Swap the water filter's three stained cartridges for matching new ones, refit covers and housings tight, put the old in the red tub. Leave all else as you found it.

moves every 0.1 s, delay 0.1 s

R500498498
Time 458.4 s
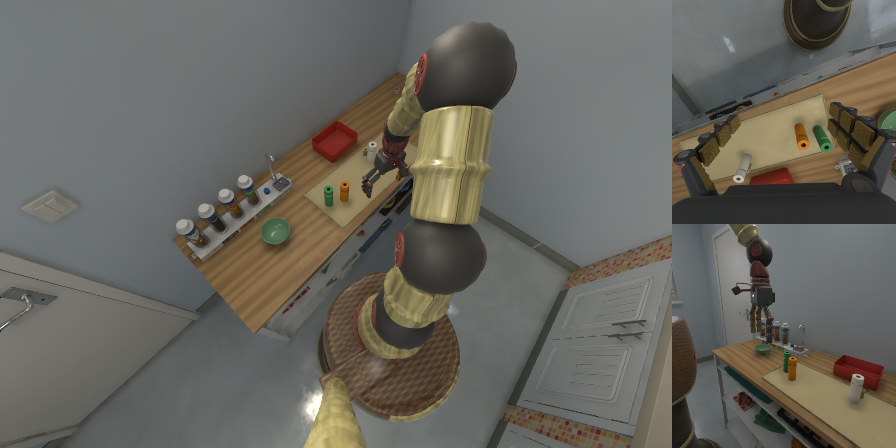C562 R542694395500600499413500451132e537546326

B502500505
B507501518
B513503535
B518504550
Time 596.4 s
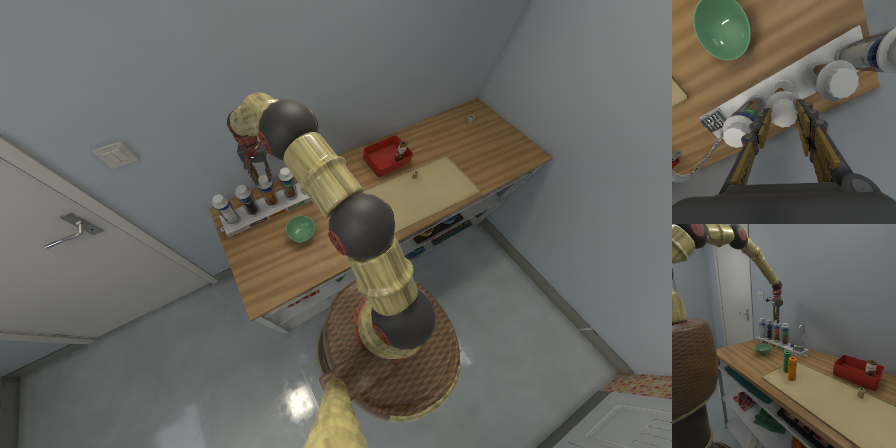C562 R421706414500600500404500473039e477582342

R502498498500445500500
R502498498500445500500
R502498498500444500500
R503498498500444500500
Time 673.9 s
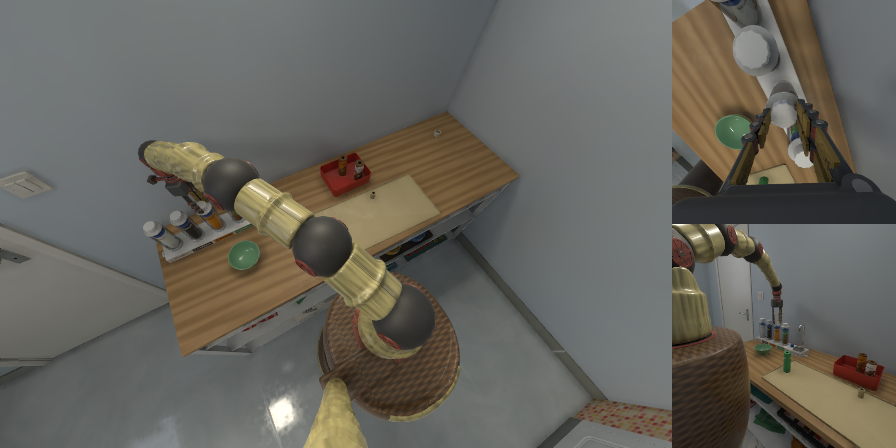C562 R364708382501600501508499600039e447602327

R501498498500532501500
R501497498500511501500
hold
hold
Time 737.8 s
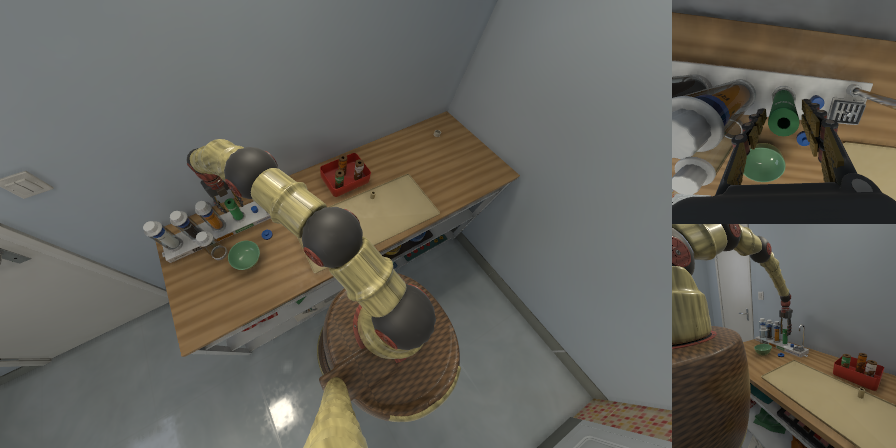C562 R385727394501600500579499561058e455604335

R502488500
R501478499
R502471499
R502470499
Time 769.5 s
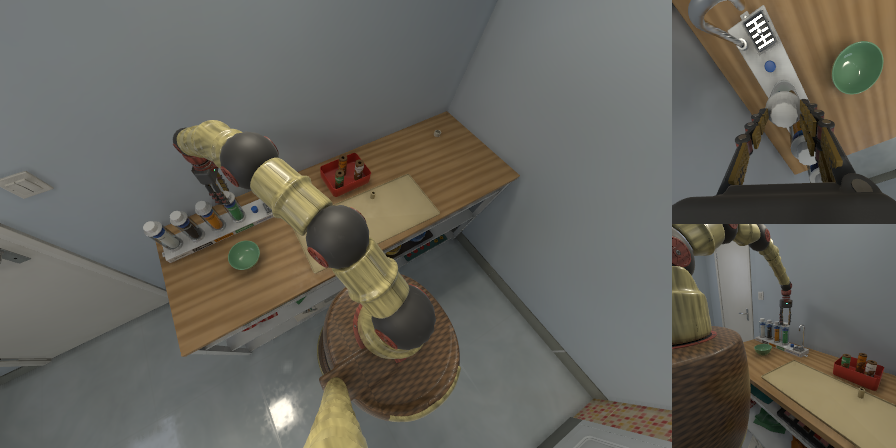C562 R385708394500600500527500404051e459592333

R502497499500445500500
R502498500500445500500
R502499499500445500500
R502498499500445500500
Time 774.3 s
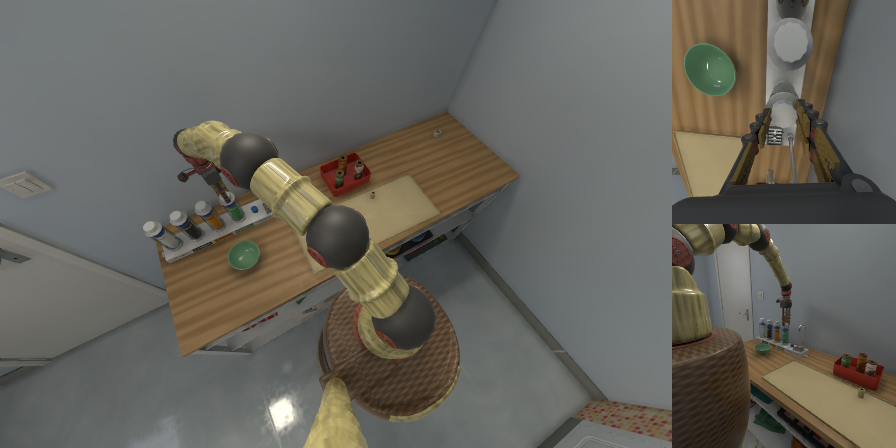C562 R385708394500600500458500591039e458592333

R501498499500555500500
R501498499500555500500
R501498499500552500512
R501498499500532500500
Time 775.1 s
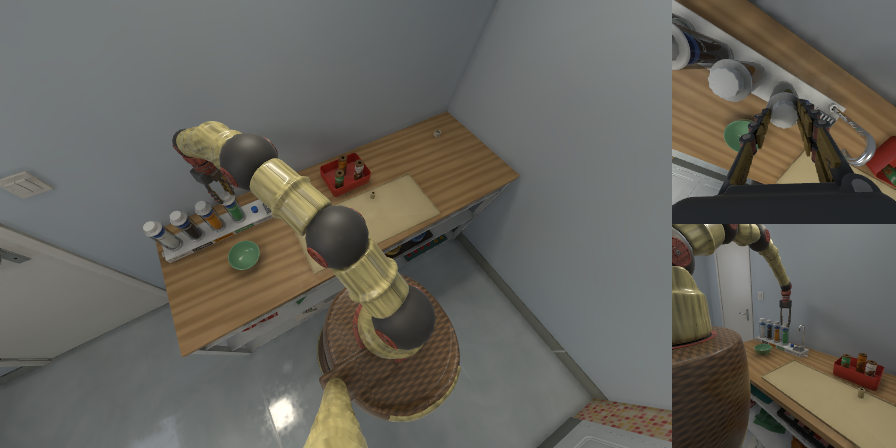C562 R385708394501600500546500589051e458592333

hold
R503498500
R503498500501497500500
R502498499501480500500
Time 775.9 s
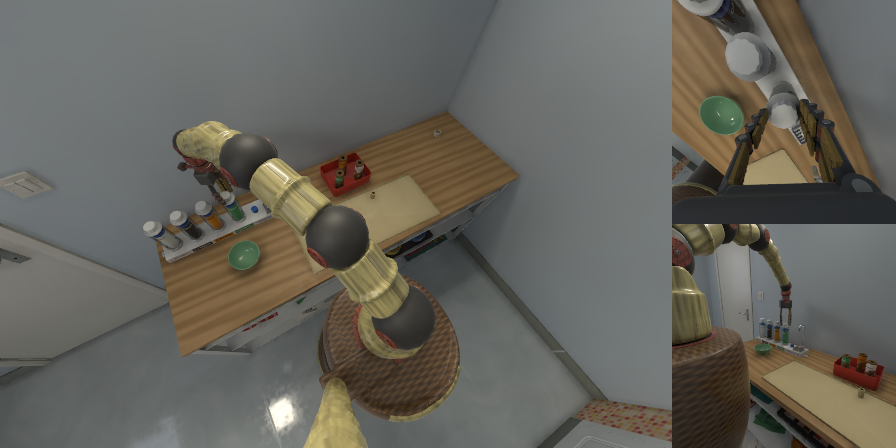C562 R385708394500600501483499599051e458592333

R502498499500453500500
R502497499500453500500
R502498499500453500500
R502498500500453500500
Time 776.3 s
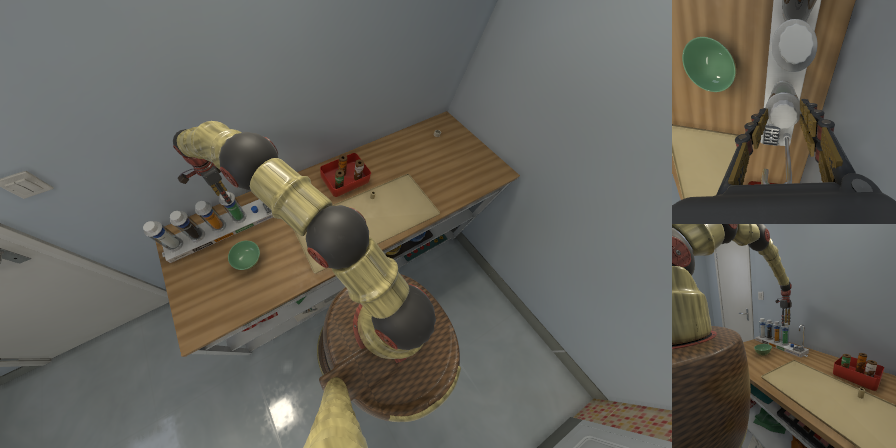C562 R385708394500600501423500563051e458592333

R502498500500456500500
R502497500500472500500
R502498499
hold
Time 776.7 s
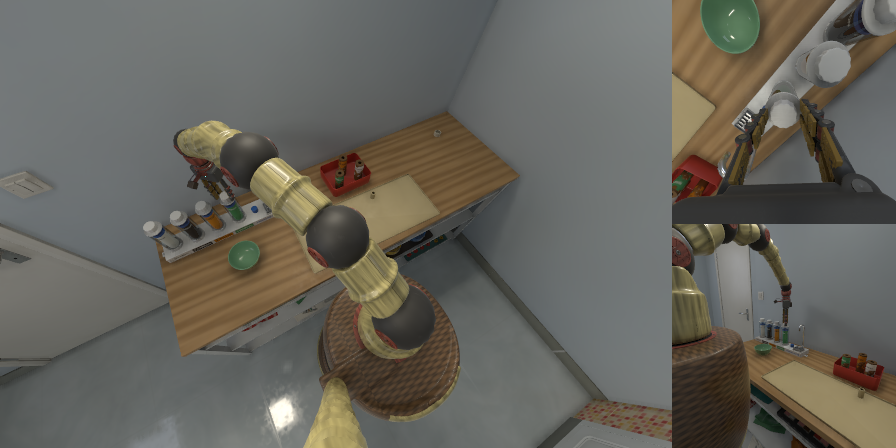C562 R385708394500600500403500525051e458592333

R502498499500500500476
hold
hold
hold
hold
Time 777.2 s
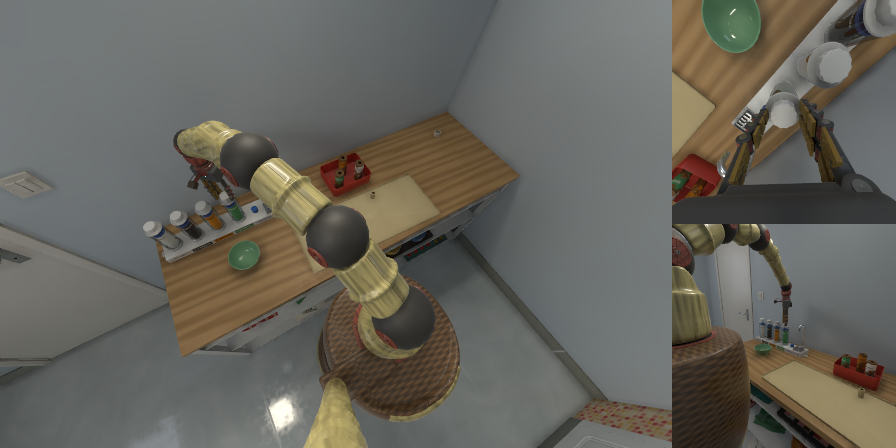C562 R385708394500600500403500525044e458592333

hold
hold
hold
hold
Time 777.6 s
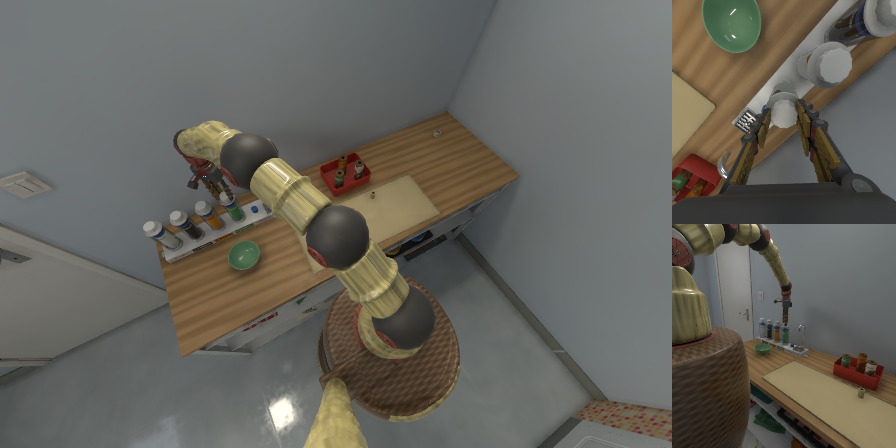C562 R385708394500600500403500525040e458592333

hold
R501498499500504501500
R501498499500520501500
R501498499500538501500
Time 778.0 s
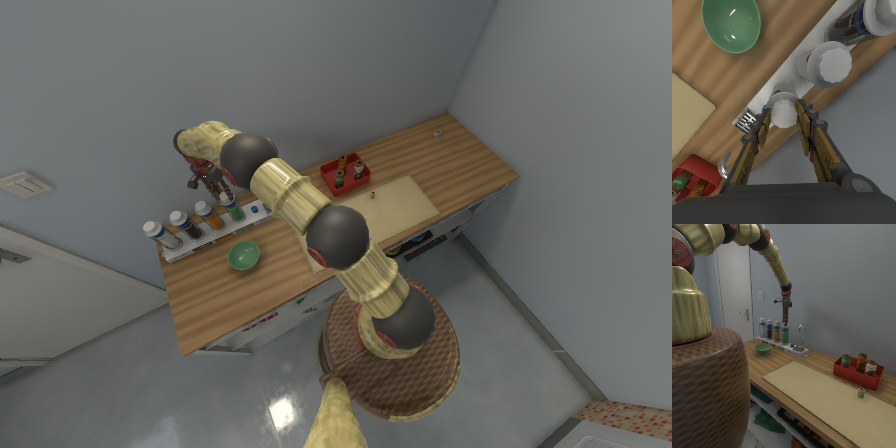C562 R385708394500600500405500531040e458592333

R501498499500546501500
R501498499500547501500
R501498499500547501500
R501498499500547501500
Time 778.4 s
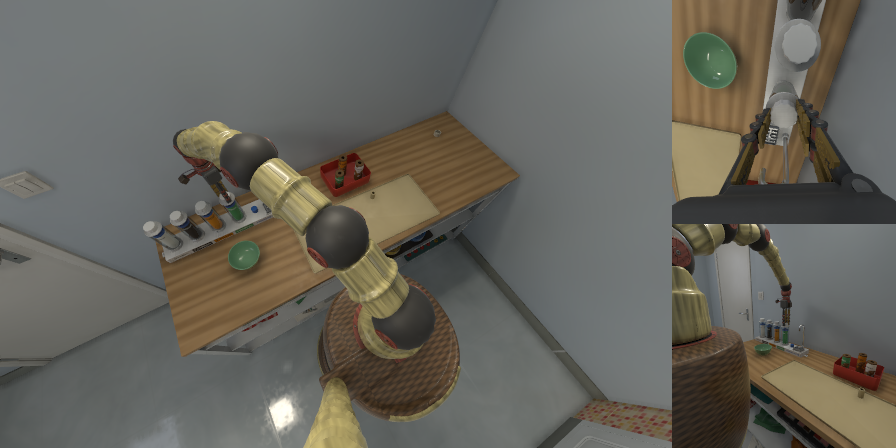C562 R385708394501600500446500584039e458592333

R501498499500547501500
R501498499500548501500
R501498499500548501500
R502498499500546500500
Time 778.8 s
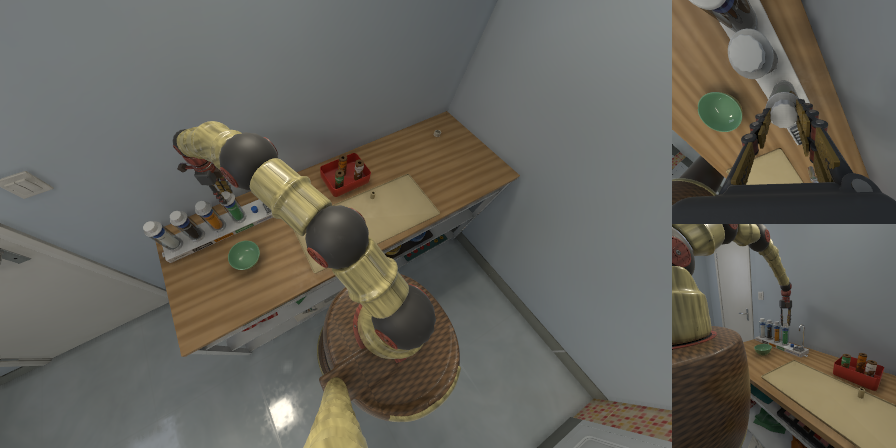C562 R385708394501600500512500599040e458592333

R501498499501531500500
R502498499500513500500
hold
hold
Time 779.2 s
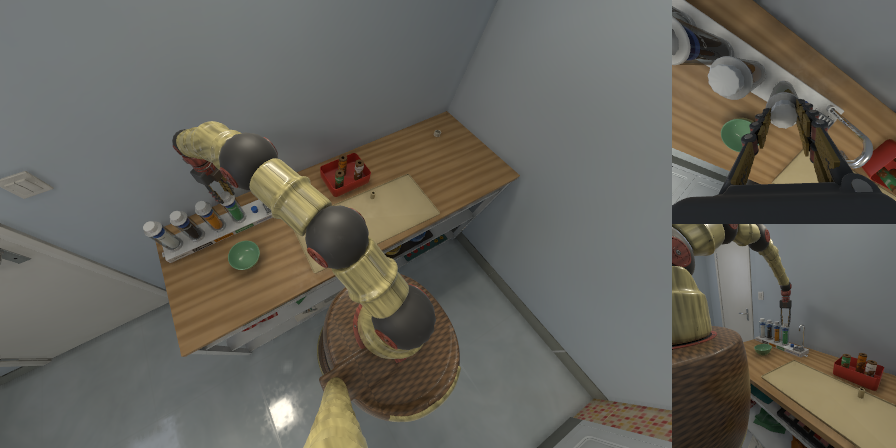C562 R385708394501600500543499590039e458592333

R502498499500504501522
hold
hold
hold
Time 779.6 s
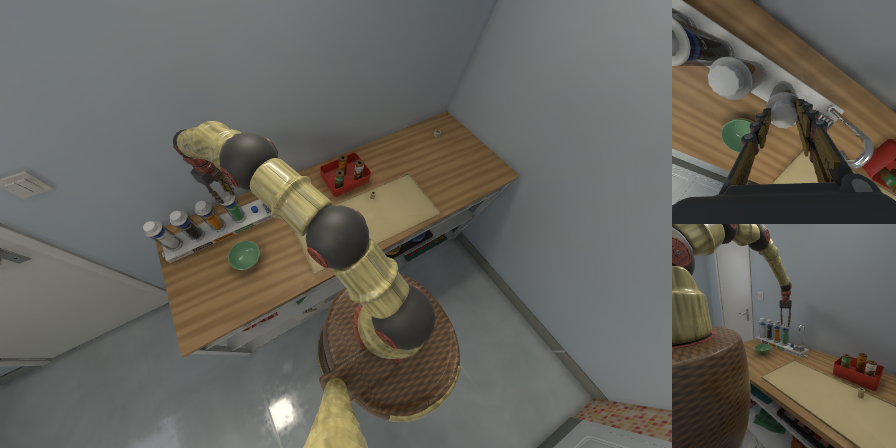C562 R385708394500600501544499590040e458592333

hold
R502498500500502500500
R502498500
hold
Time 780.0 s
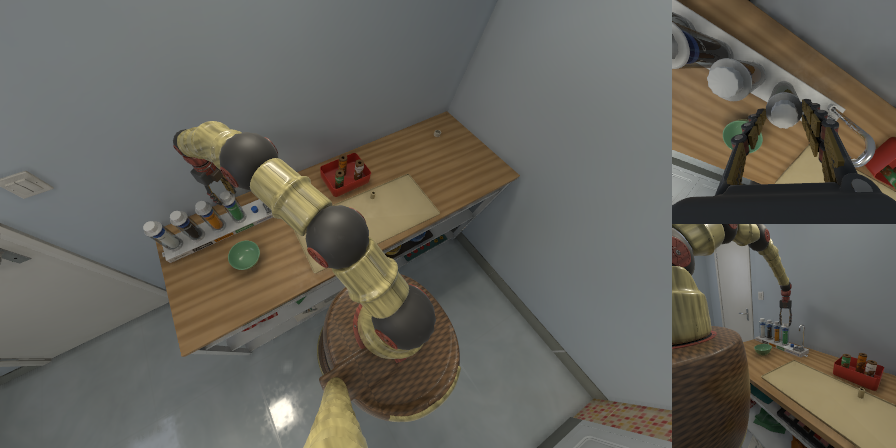C562 R385708394500600501546499589062e458592333

hold
hold
R502494499500500500528
R502489499
R502480499
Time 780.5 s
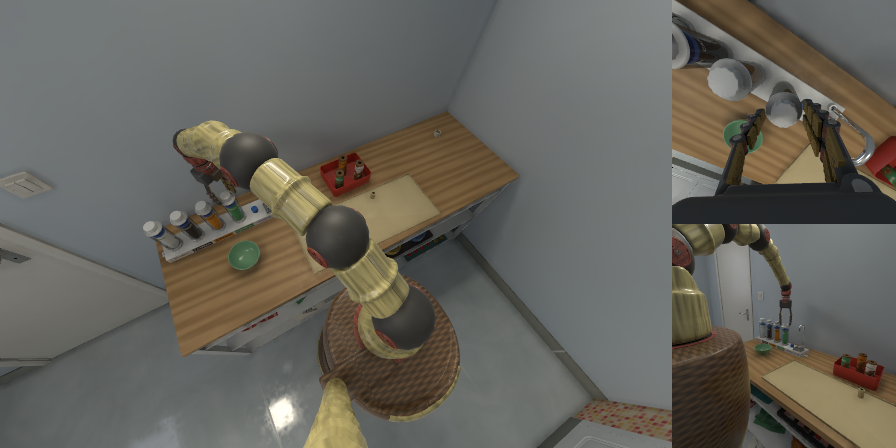C562 R385707394500600500546499589062e459591333

R503473497
R507466490
R512465481500499500500
R517466472500498500500
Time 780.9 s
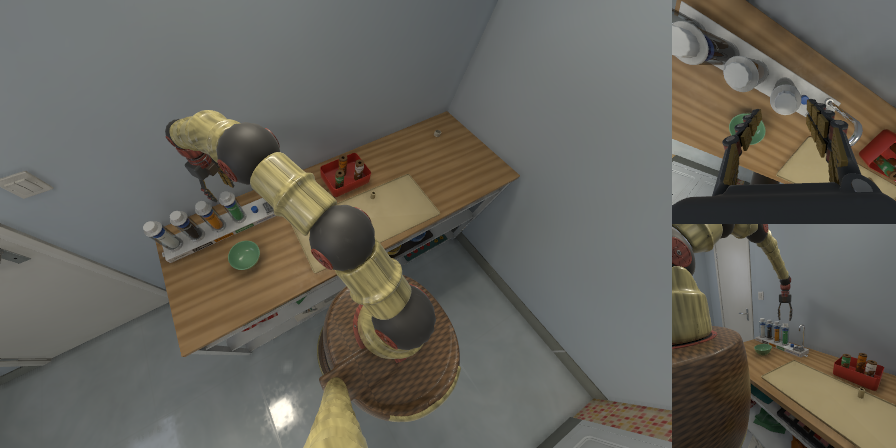C562 R388694390500600501546499589082e463580328

R521472465499498500500
R522479461499497500500
R521484461500497499500
R518488466500497499500
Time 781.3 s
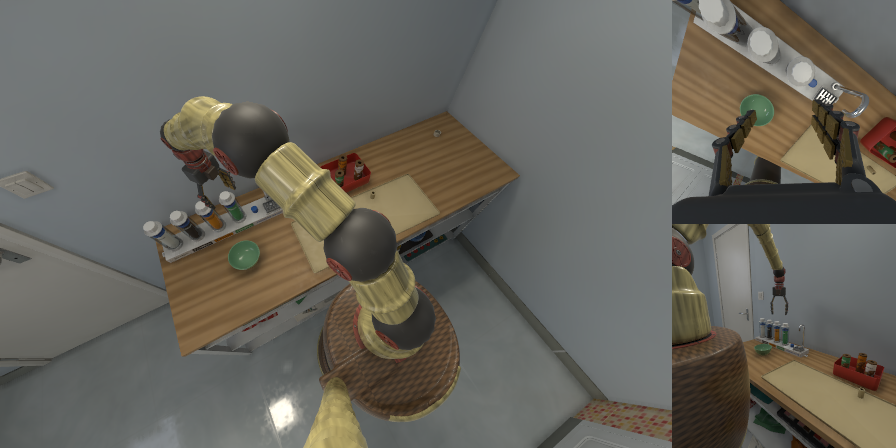C562 R396685375500600501542499591090e470564318

R515490473499498499500
R511492483
R507494490499499500500
hold
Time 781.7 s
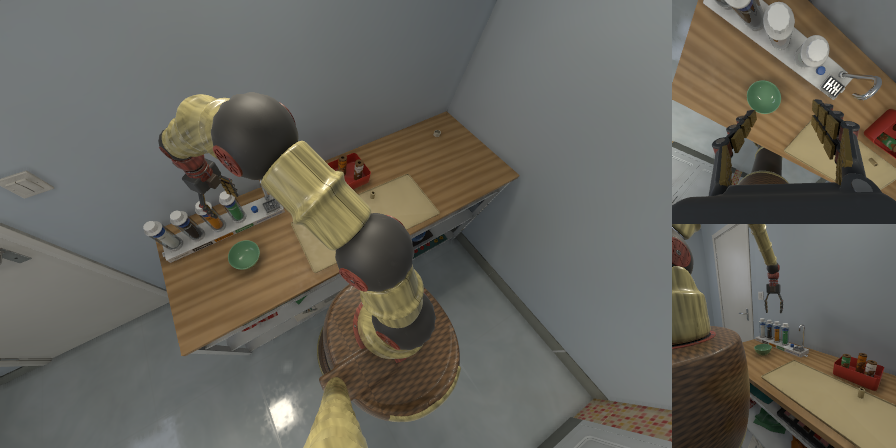C562 R400682367500600501540499592090e474558313

hold
R501498499
hold
R502497499
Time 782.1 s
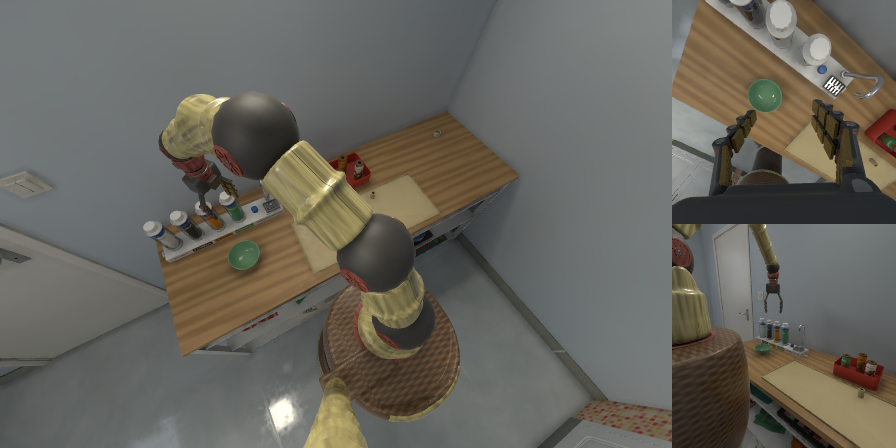C562 R400682366500600500540500592090e474558313

hold
hold
hold
hold
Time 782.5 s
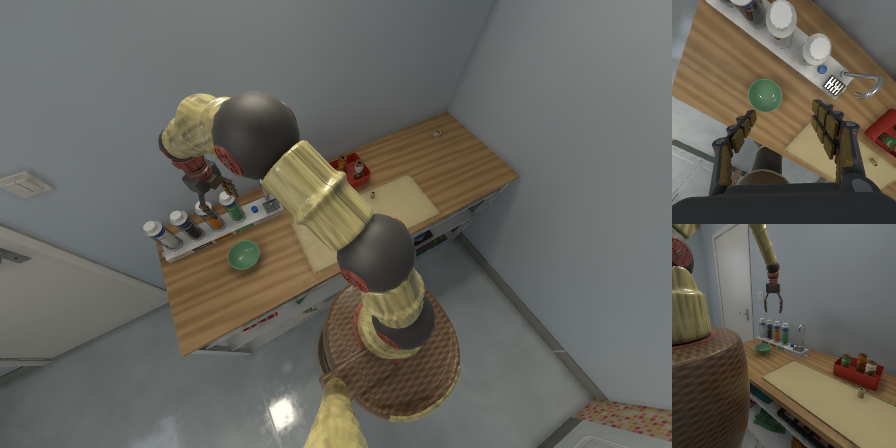C562 R400681366500600500540500592090e474558313

hold
hold
hold
hold
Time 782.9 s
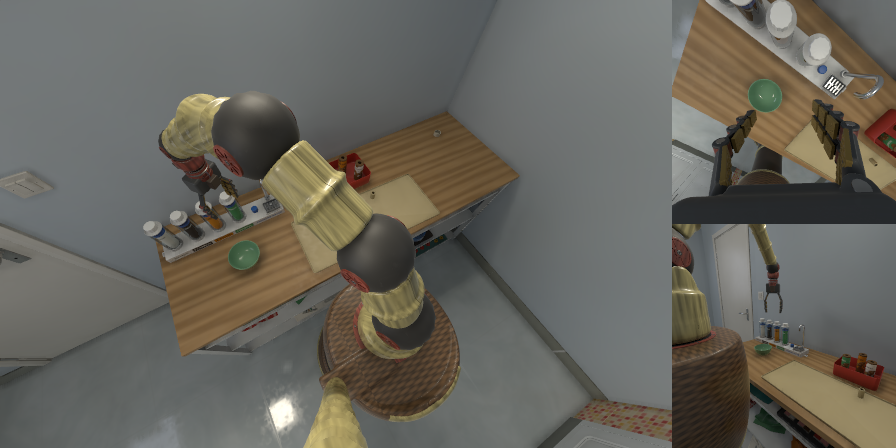C562 R400681366500600500540500592090e474558313

hold
hold
hold
hold
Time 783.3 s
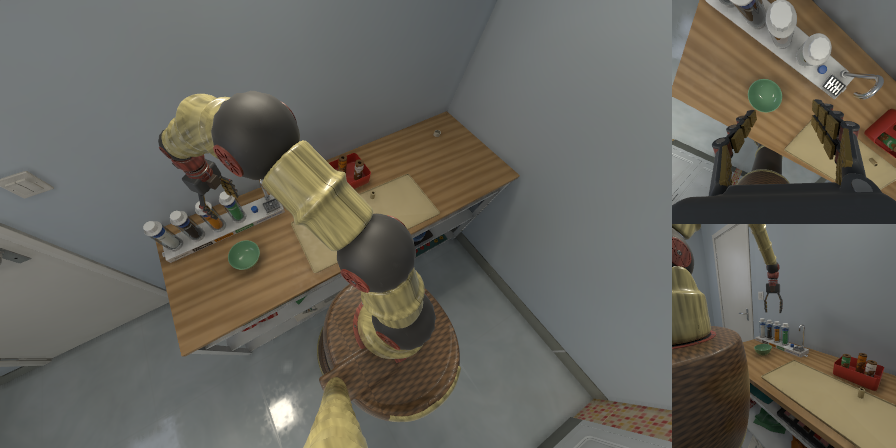C562 R400681366500600500540500592090e474558313

done
